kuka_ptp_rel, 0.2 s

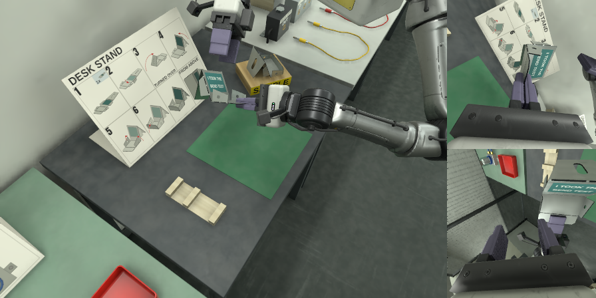R joints 90 12 -83 104 52 -66 -26, 536 125 360, 58 50 -64, -56 -33 -76, 54. L joints 26 51 -32 118 85 -36 25, 512 177 239, 50 -81 -29, -42 -52 74, 1. Torso joints 418. Camera 842 590 779, -32 -49 -81, -83 55 0

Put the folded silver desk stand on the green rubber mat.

R: PTP_REL {A1 1.44, A2 0.87, A3 -0.14, A4 1.58, A5 1.13, A6 -0.36, A7 0.90}
R: GRIP(59.8)
L: PTP_REL {A1 0.98, A2 0.89, A3 -1.94, A4 -1.05, A5 2.67, A6 -5.13, A7 1.76}
L: GRIP(0.0)
SET_torso({t1 -1.8})
